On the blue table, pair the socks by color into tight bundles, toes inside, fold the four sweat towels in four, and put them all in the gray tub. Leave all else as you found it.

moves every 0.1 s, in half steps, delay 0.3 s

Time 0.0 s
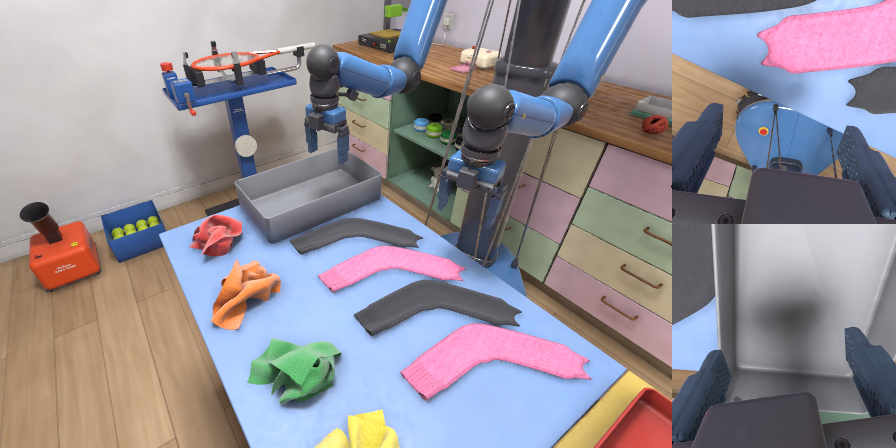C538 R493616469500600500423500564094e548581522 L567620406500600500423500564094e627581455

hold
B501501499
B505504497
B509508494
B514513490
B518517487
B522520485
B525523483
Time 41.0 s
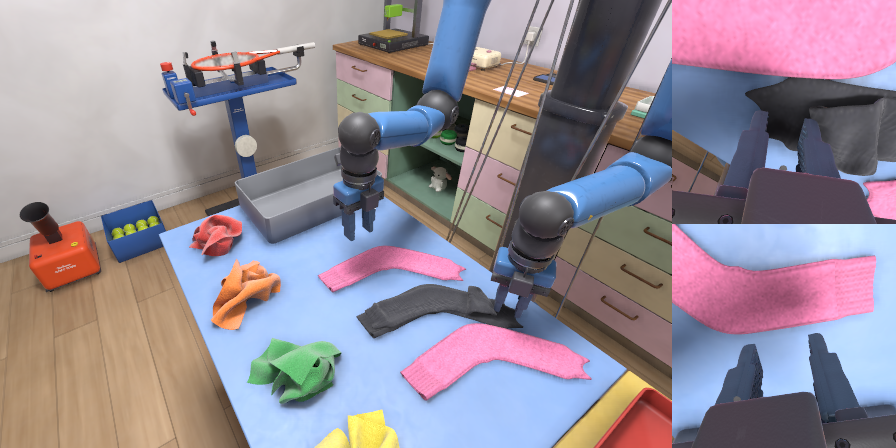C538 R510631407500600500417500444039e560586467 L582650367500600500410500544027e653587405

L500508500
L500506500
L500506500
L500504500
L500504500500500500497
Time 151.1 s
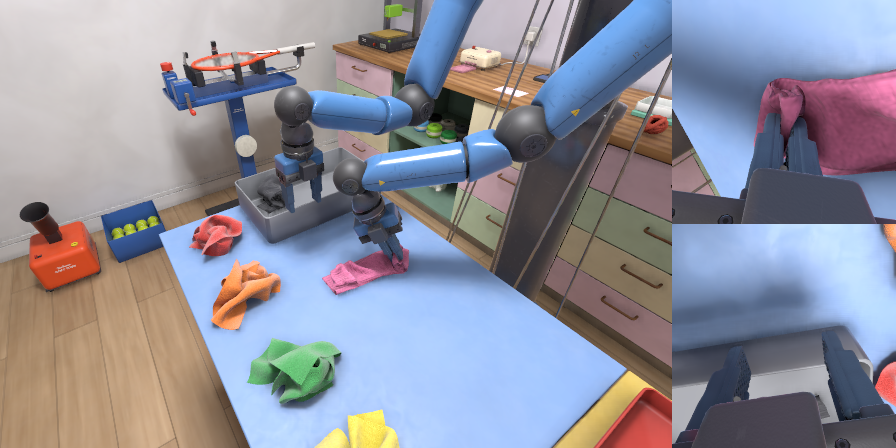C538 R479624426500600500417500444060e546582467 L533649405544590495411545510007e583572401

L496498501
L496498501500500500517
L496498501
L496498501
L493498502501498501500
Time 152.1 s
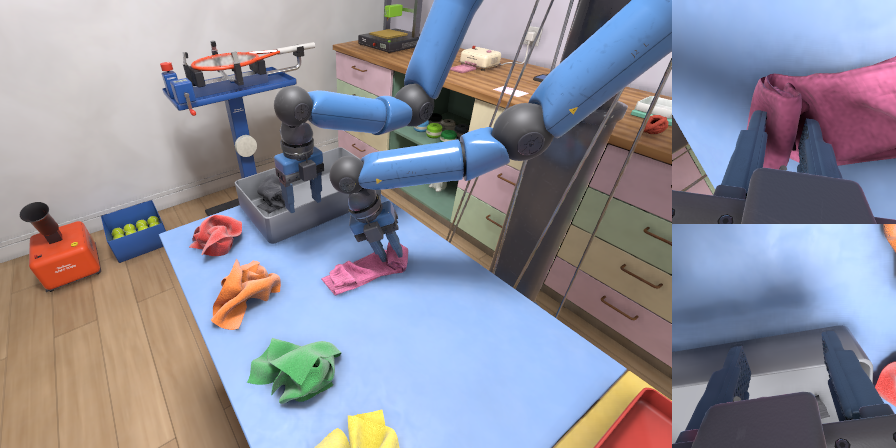C538 R479624426500600500417500444060e546582467 L529647406541591497409541509029e582571401

L494470503503494531500
L504482499501494531505
L510490496501496531500
L515494495501496531504
L518496495501496528500
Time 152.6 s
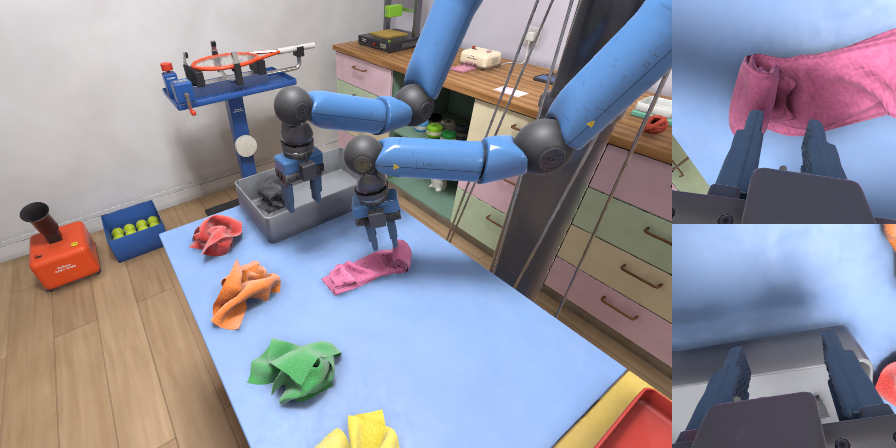C538 R479624426500600500417500444060e546582467 L527640407514599500401514504039e596580400

L517496497501496528504
L517498497501496528500
L517500497501496528503
L515504495501496528500
L515508495499498530500
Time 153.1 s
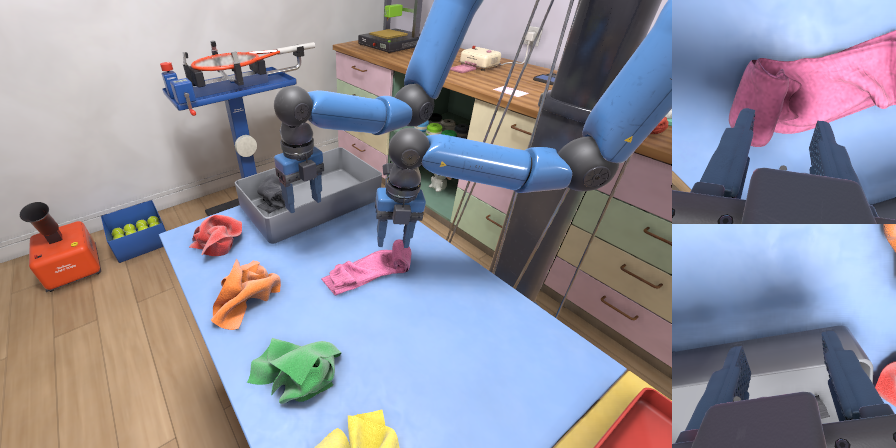C538 R479624426500600500417500444060e546582467 L531639406488599500401488500047e617587398

L515512495498498528500
L515512495500496525505
L514510497500498523500
L510508498500498517500
L506504500500500508500
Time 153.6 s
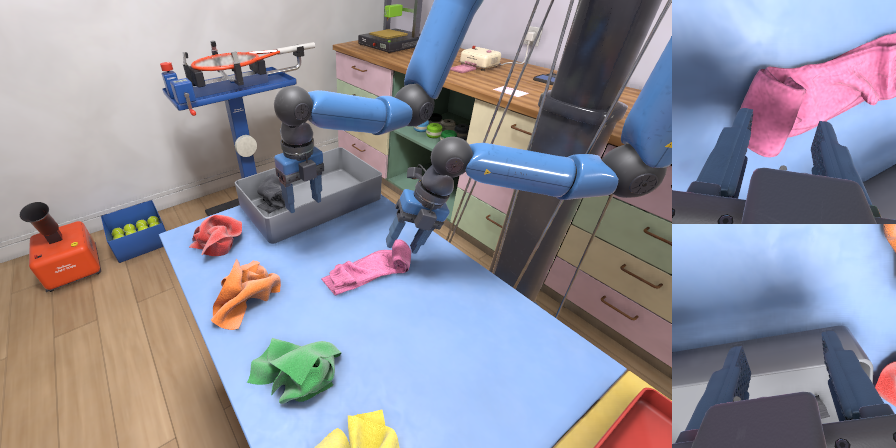C538 R479624426500600500417500444060e546582467 L535641405462593499407462497055e637589396

L501502499500500503500
hold
L500500500
L501500501500502500504
L500502503499510501500
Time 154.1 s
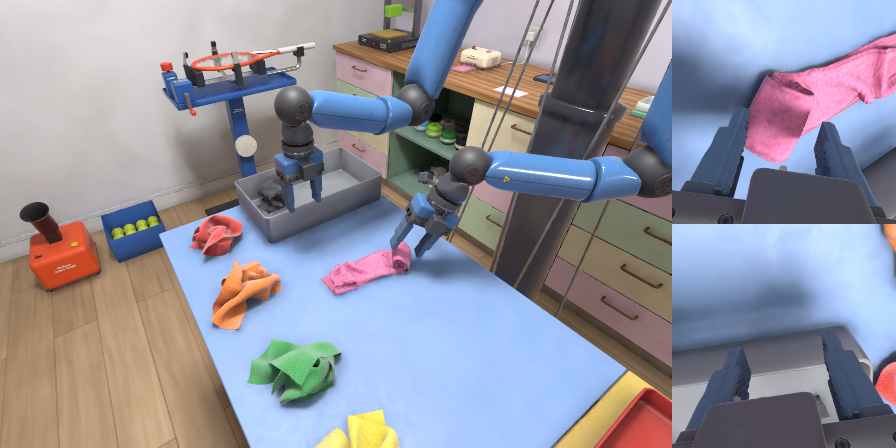C538 R479624426500600500417500444060e546582467 L536642404455589499411455497055e642589395

L497506503497520500508
L494510506499526499500
L494512506500524500500
L494516503500516500500
L496518501500508500500
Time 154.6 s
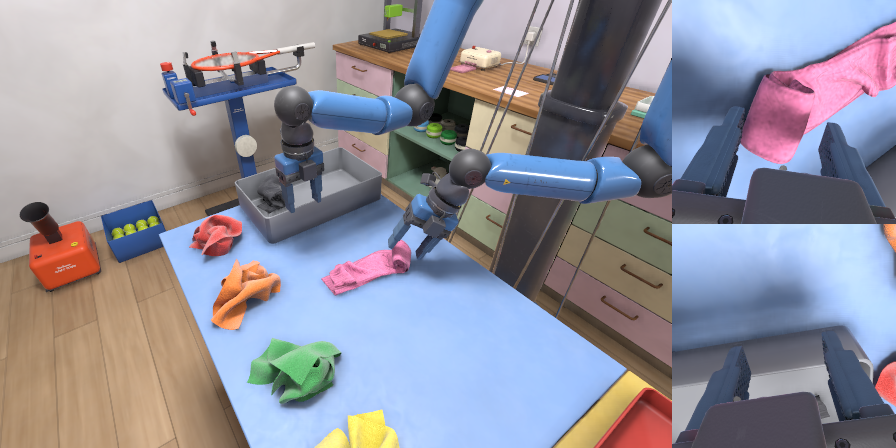C538 R479624426500600500417500444060e546582467 L536644405455589505412455511063e642589395

L496518501
L497516500500500500492
L497512500
L497508500500500500483
L499504501
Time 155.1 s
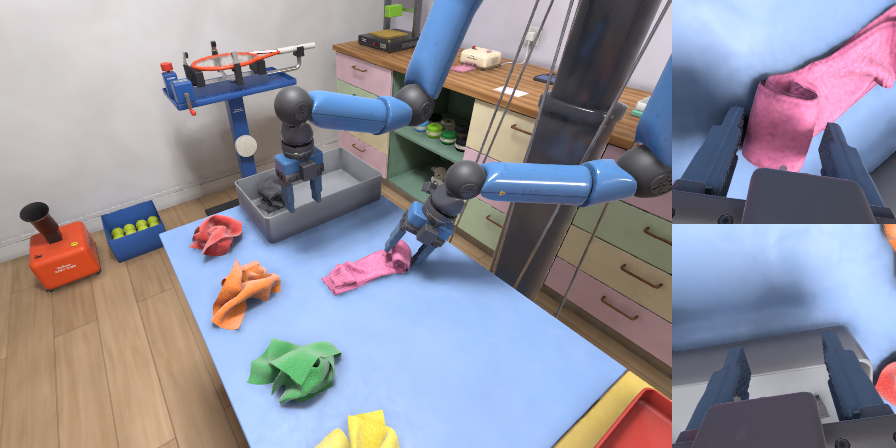C538 R479624426500600500417500444060e546582467 L534648406455589508412455516063e640589396

L499502501500500500490
L497502500
L497504500500500500490
L497504500500500500490
L497504500500500500492
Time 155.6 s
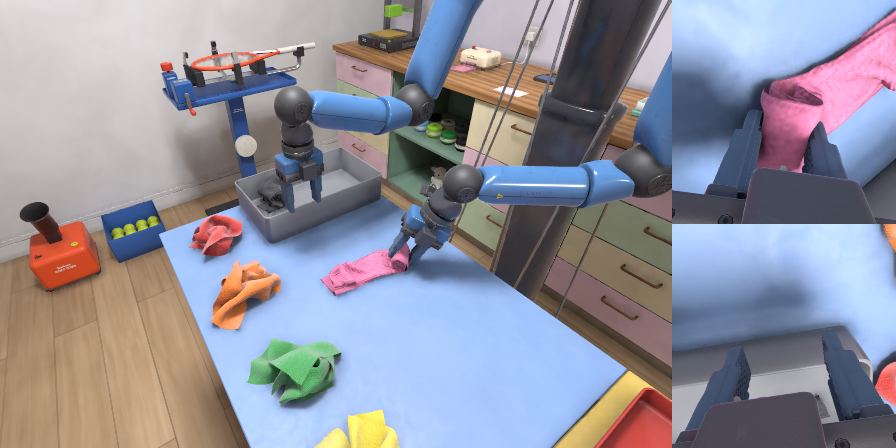C538 R479624426500600500417500444060e546582467 L534650406455589508412455516029e639589396

L497504500
L499506501500500500490
L499504501
L496506501
L496502501500500500493
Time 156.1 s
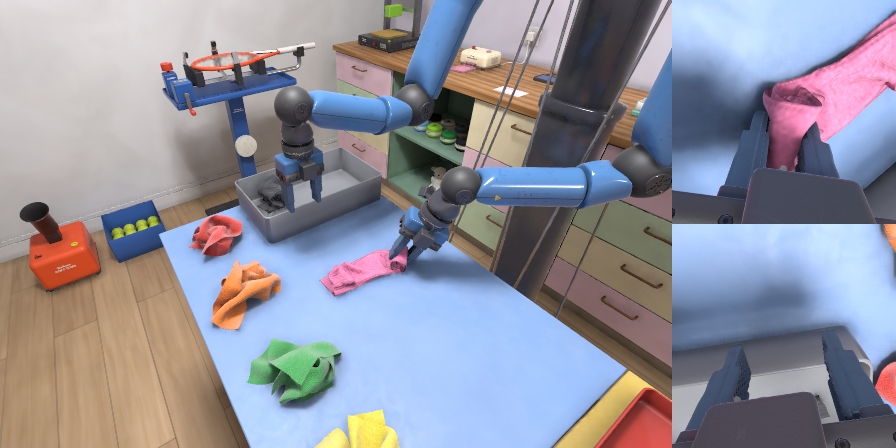C538 R479624426500600500417500444060e546582467 L533651406456589508412455516020e638589396

hold
hold
L501502499500500500496
hold
L500502500
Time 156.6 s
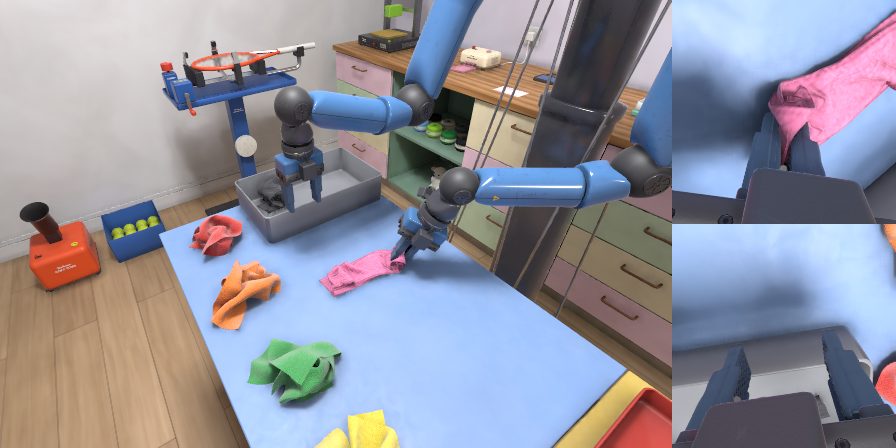C538 R479624426500600500417500444060e546582467 L533651406455589508412455516011e638589396

hold
L500502500500500500495
hold
hold
hold
L503498500500496492500
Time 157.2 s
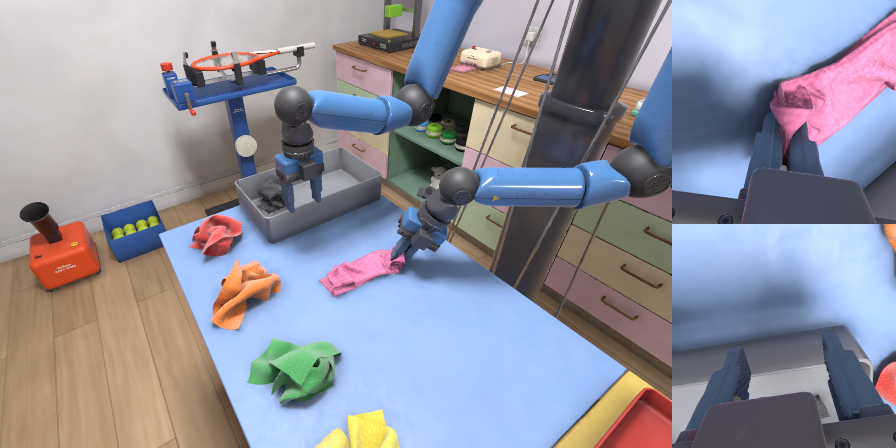C538 R479624426500600500417500444060e546582467 L532651406455589508413454516009e638589396

L504492501498492484500
L506488503495492479500
L506484503495490476500
L504486501497488475500
L503488500500488475500
L501488501500488475500
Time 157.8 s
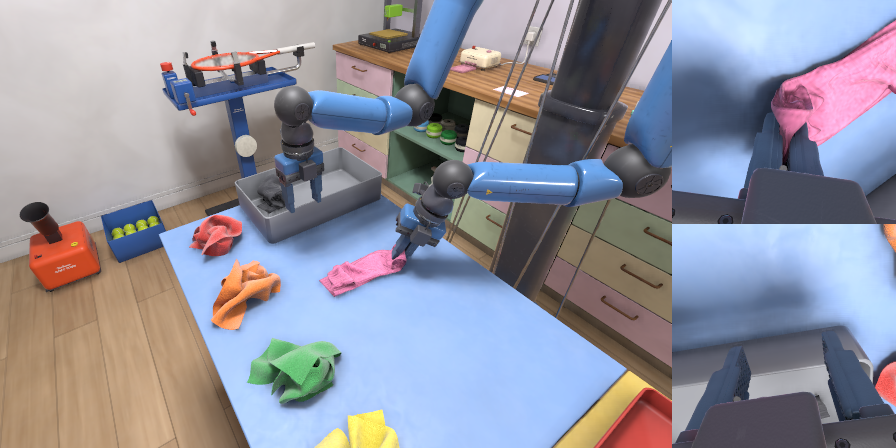C538 R479624426500600500417500444060e546582467 L533648407468595503406468511009e632589396

L499490501499488472500
L497490503501488470500
L496490504501486470500
L496492504499486472500
L496494504499486472500
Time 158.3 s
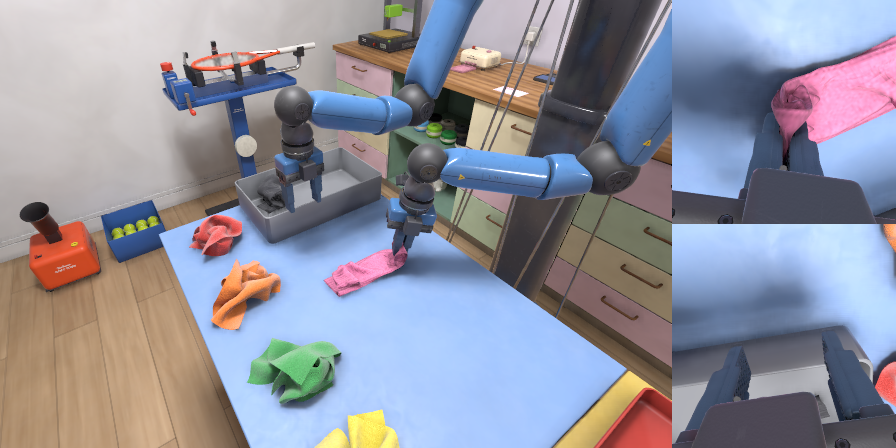C538 R479624426500600500417500444060e546582467 L534646407490600501401490501009e617587398

L492498503502486472500
L487500502504486473500
L482504499504484473500
L476508496504484473500
L474508498505486474500
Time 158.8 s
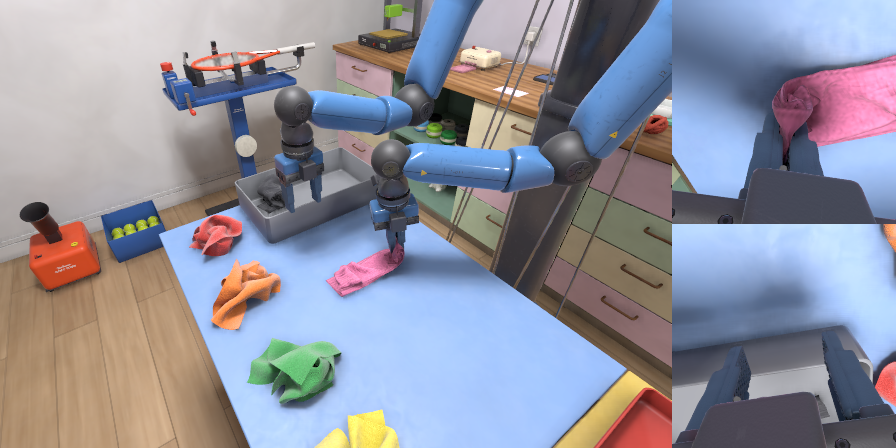C538 R479624426500600500417500444060e546582467 L531645408519598503403520487009e599582399

L477510498505486480500
L482512496504488484500
L487512496503490486500
hold
hold
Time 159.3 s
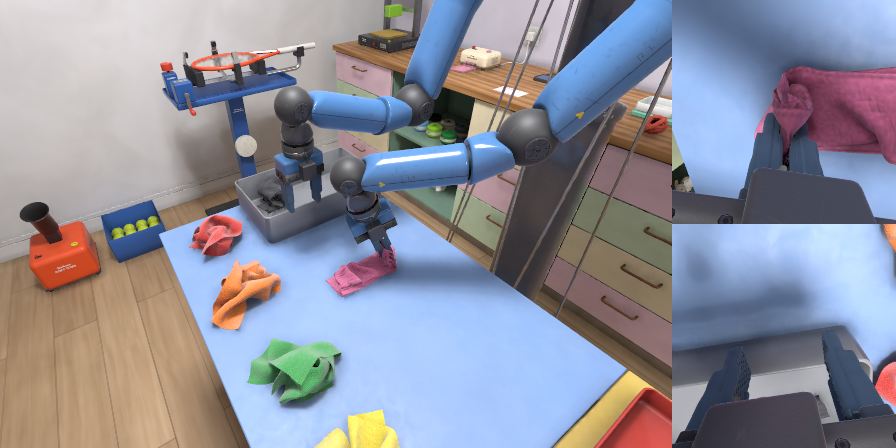C538 R479624426500600500417500444060e546582467 L525647407538592510411539476009e578568398

hold
hold
L500498500
L497498500500498500510
L496498499501498501509
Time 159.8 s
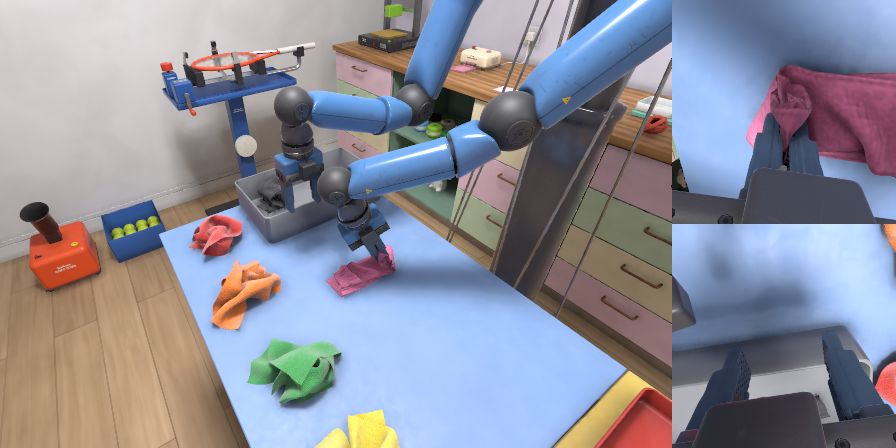C538 R479624426500600500417500444060e546582467 L524648407542590512414544474009e573565398

L496498499501500501520
L499498499499500501500
L497498500499500501518
L496498499499500504500
L490496496497498506500
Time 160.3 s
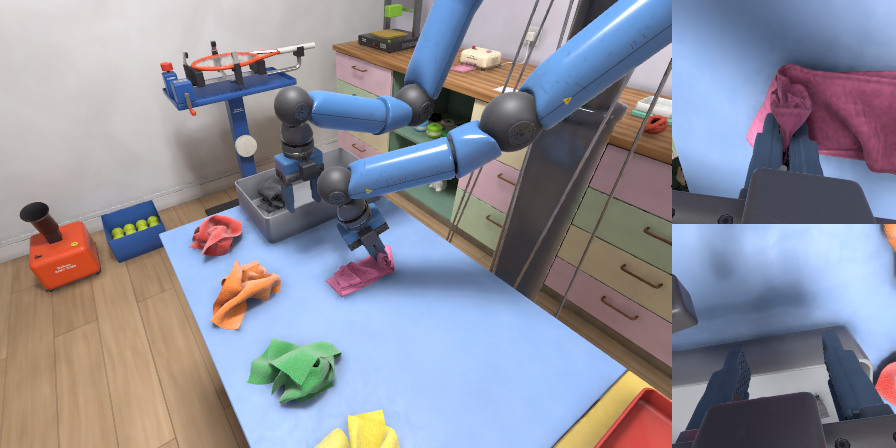C538 R479624426500600500417500444060e546582467 L523648406540591513413542473028e574565397

L487494496499498507500
L483488495499498510503
L481474493495496517500
L481462493492496523503
L491468497491498524500
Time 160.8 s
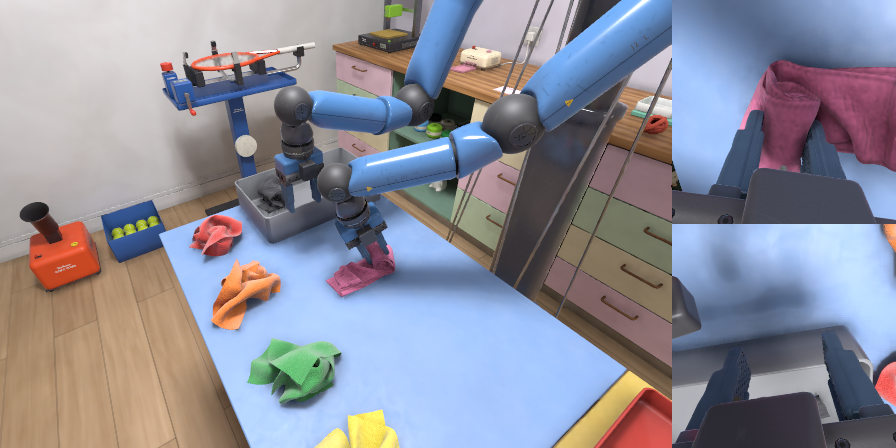C538 R479624426500600500417500444060e546582467 L520647406536593512412537472036e576567397

L500478500491498527503
L509486503491498527500
L514490505491498527504
L516494507489498528500
L517496505491498527503
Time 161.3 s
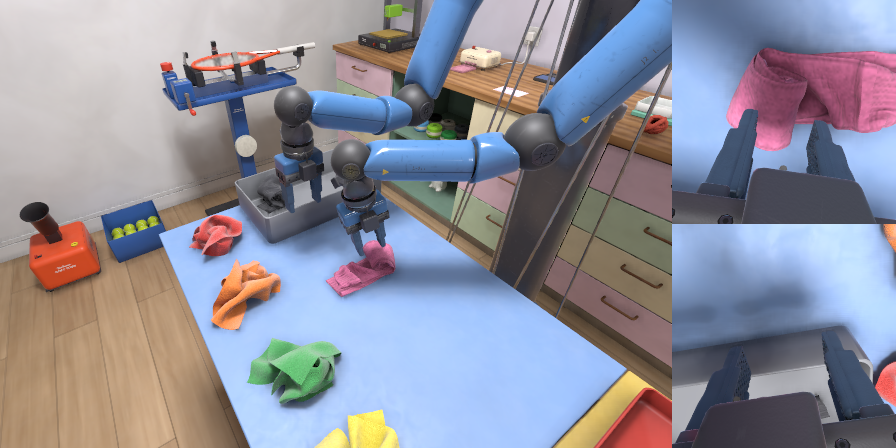C538 R479624426500600500417500444060e546582467 L518639405513599505407514467042e592578398

L517498505489498526500
L517500505489500526503
L516504504492500526500
L516508504492498526503
L514510505491498524500
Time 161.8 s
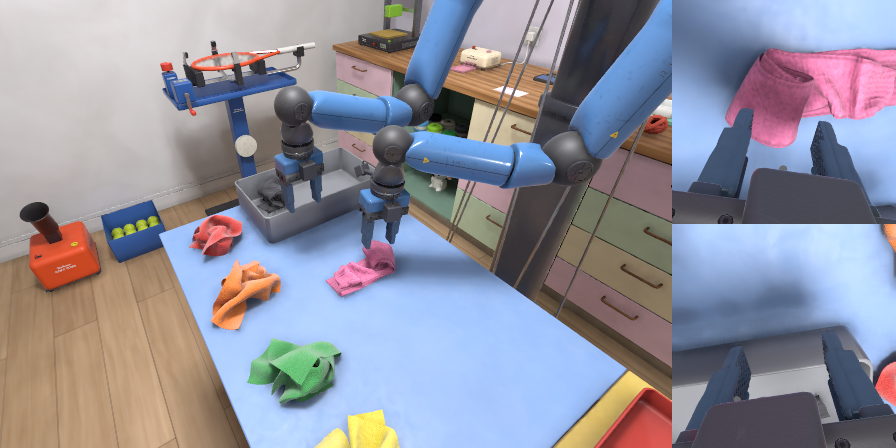C538 R479624426500600500417500444060e546582467 L522638406487599495407486466052e611586399

L514512505492498523503
L513510504492498520500
L510508504493500516500
L506504503497500509500
hold
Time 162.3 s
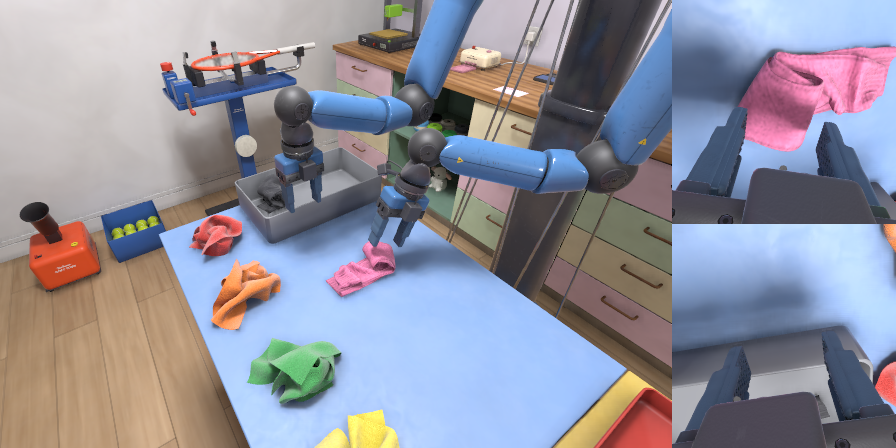C538 R479624426500600500417500444060e546582467 L527640408463592486414461467058e626589398

hold
L494508497500508500515
L490514493500514500526
L491518492500512497500
L493518493500508497500
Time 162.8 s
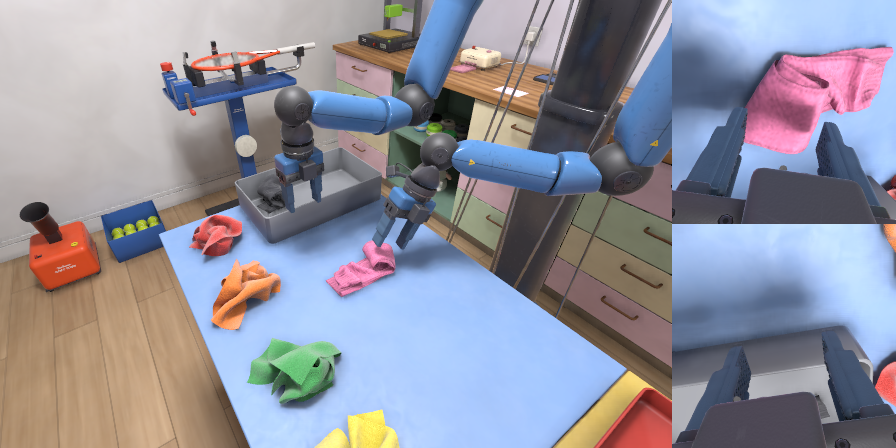C538 R479624426500600500417500444060e546582467 L527642408459590485415457469058e629589398

L494520497
L496520499500502500493
L496514499
L496510499500500500484
L496508499
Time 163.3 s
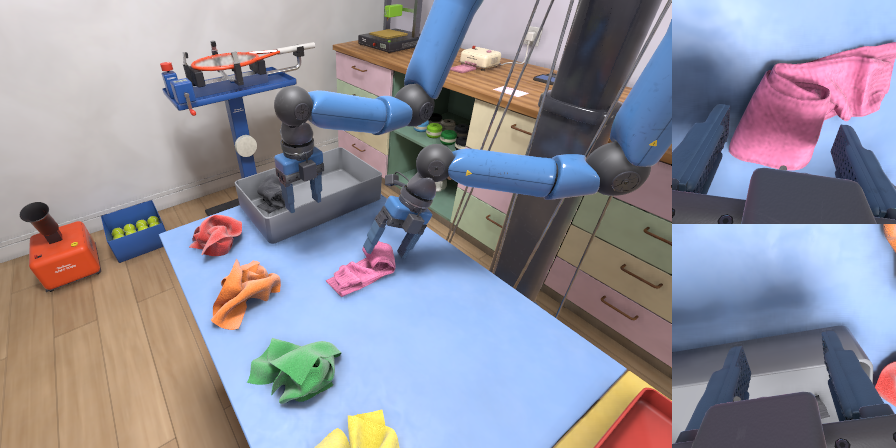C538 R479624426500600500417500444060e546582467 L525647406460591488413458475084e627589398

L496506499500500500487
L493504499
L493504499499500501490
L493504499
L496502499501500501490
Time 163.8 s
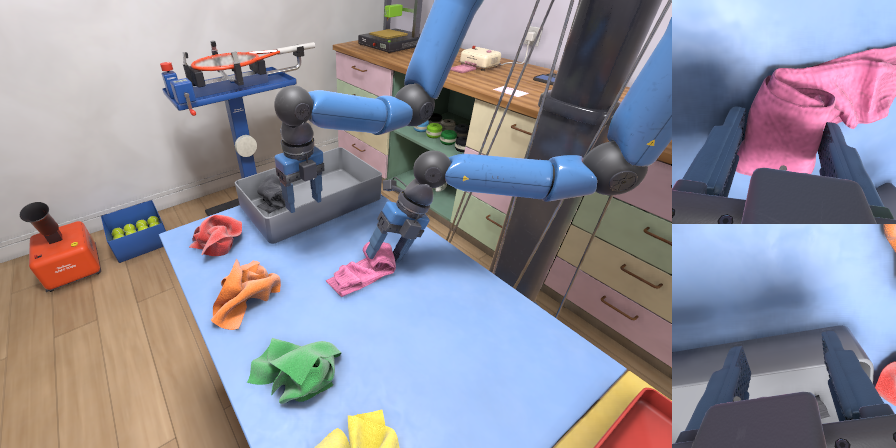C538 R479624426500600500417500444060e546582467 L524649406460591489412458476058e625589398

L493504499
L493504499500500500490
L494504497
L496506499500500500490
L496506499
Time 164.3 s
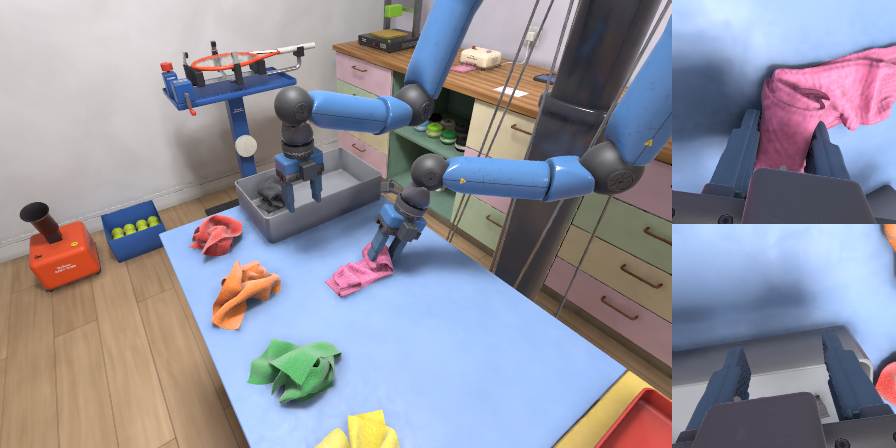C538 R479624426500600500417500444060e546582467 L522650406459591489413458475028e624588398

L497506497500500500490
L497506497
hold
hold
L500506500499500499493
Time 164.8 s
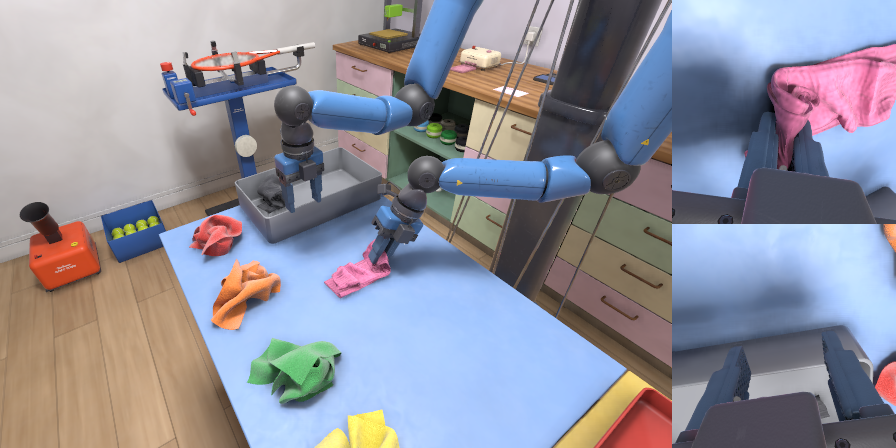C538 R479624426500600500417500444060e546582467 L520651405459590489413457475013e623588398

hold
L500506497500500497496
L500506497501500499494
L501506499500500500494
L501504499
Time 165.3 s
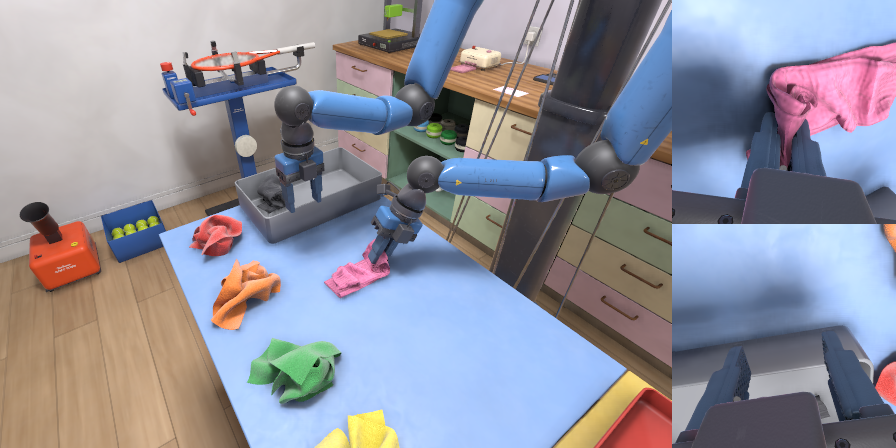C538 R479624426500600500417500444060e546582467 L520651405459590489413457476011e622588398

hold
hold
hold
hold
L503500500503498491500
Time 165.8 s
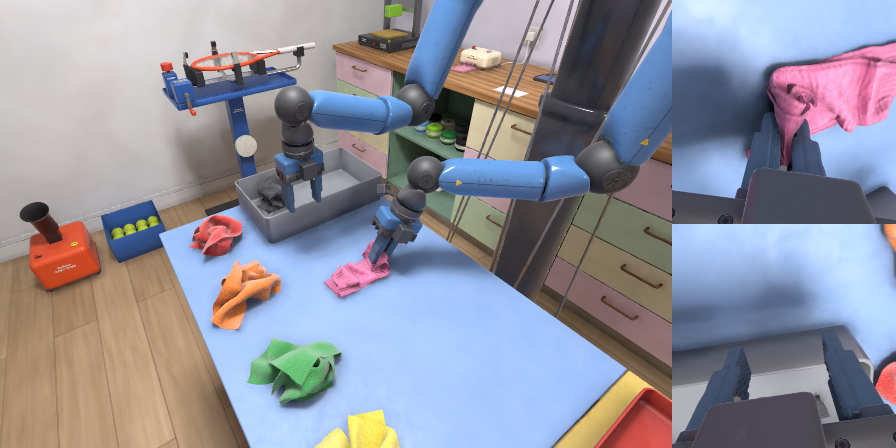C538 R479624426500600500417500444060e546582467 L520651405459590489413457476011e623588398

L509494503504494484500
L513488504505492480500
L514482505507492479500
L514482505508492477500
L519484507508492477500
L521486509508492477500
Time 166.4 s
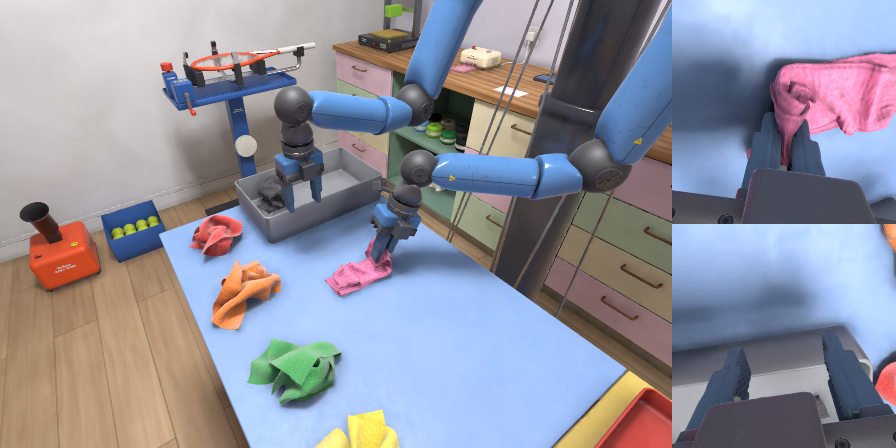C538 R479624426500600500417500444060e546582467 L522648406472595491410470469011e618587399

L523488511509490476500
L526490511511490474500
L526490511511490474500
L519492507511490474500
L509496503512490473500
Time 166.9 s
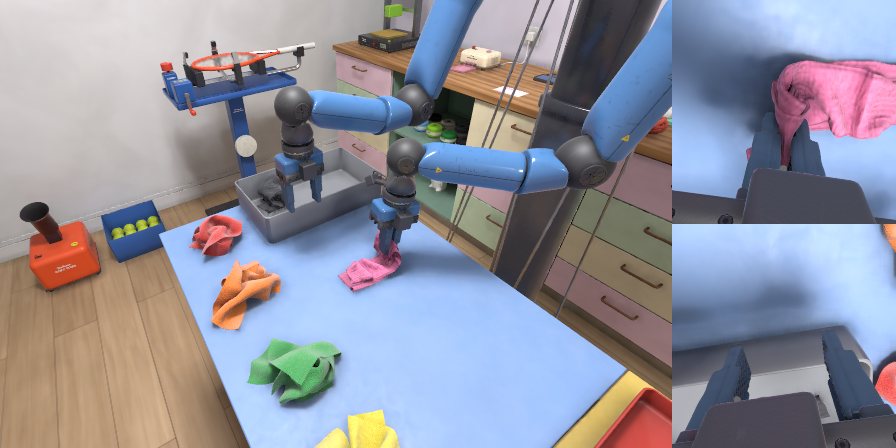C538 R479624426500600500417500444060e546582467 L528645408494600498409494460011e611586399

L500500497514490471500
L491504492512490473500
L484506488512492476500
L483506486512492479500
L483510486512494481500
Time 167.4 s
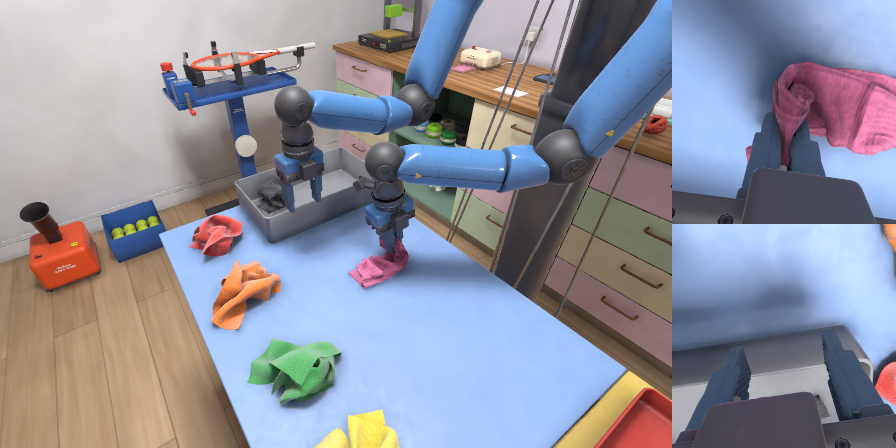C538 R479624426500600500417500444060e546582467 L530644409519598510415522452010e598581398

L481512488510496484500
L483512489507496487500
L487512490505498491500
L493506493
L497502497501500499500
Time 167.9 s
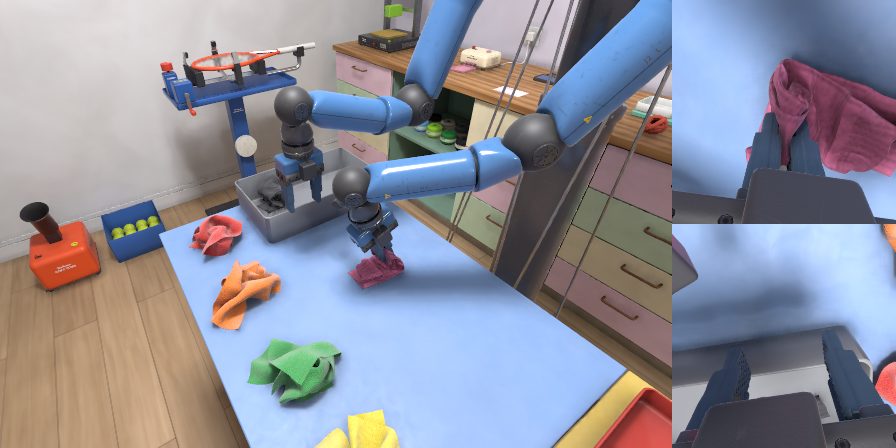C538 R479624426500600500417500444060e546582467 L525647405535591521423541451010e581571395

hold
hold
L500496500499500501509
L499494501499500501510
L499496501499500501500
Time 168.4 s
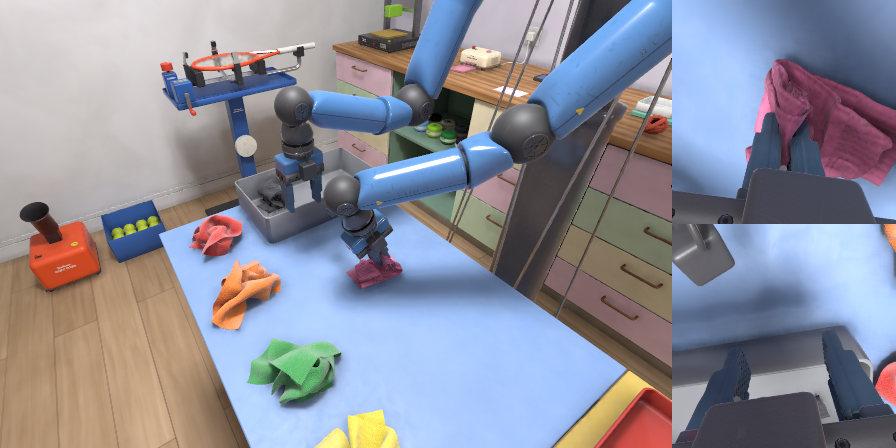C538 R479624426500600500417500444060e546582467 L524648404536590522423543452010e578569394

L499496499499500504520
L497496497
L497498497497500503507
L494498497496500504500
L493496496496500507500
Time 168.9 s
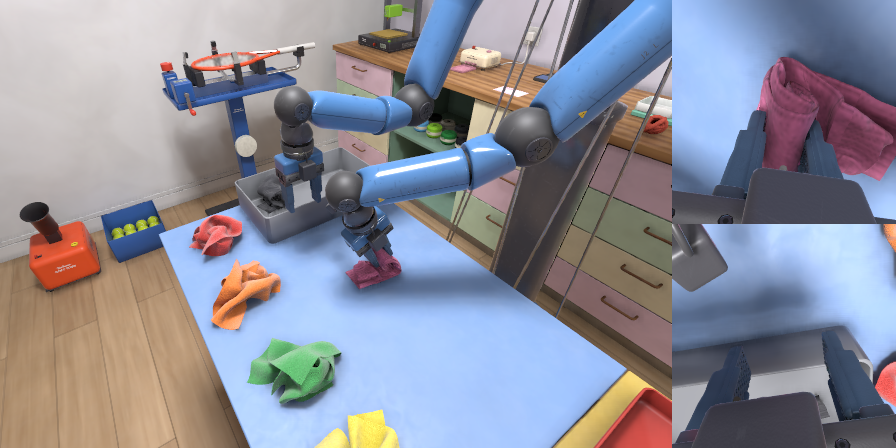C538 R479624426500600500417500444060e546582467 L523647404534592521422540452030e580570394

L487492493496500507500
L487490490495500509500
L484484490495500511500
L489480492493502513503
L490474493490504513500
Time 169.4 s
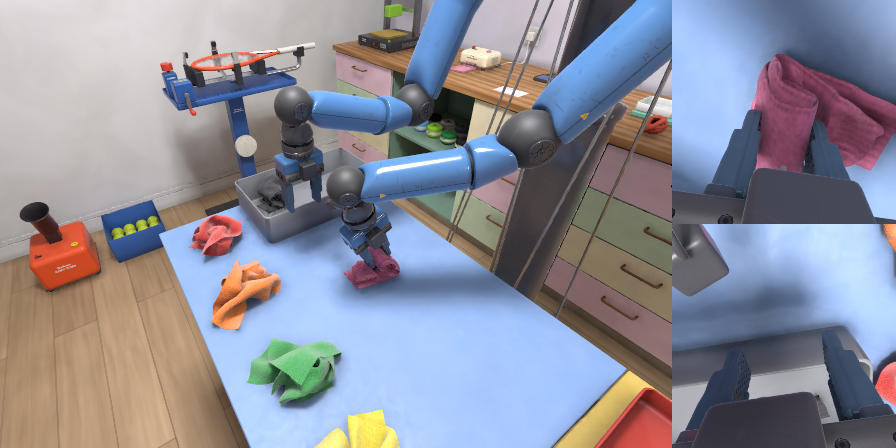C538 R479624426500600500417500444060e546582467 L520645402527595516419531450037e582572394

L491470495490504513500
L490470496493502513500
L493476496496502510500
L497486497497502506500
hold
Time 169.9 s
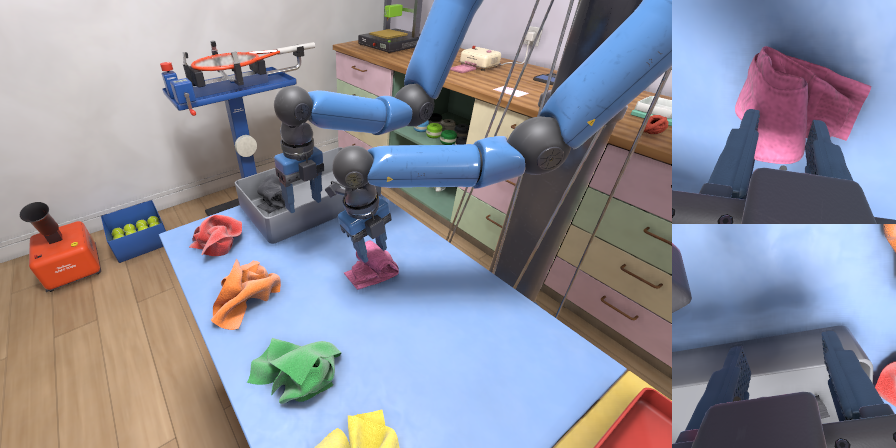C538 R479624426500600500417500444060e546582467 L517638400515598509415517450040e588576395

L500500500
hold
hold
hold
R503500500500500500503 L507494487499506501500
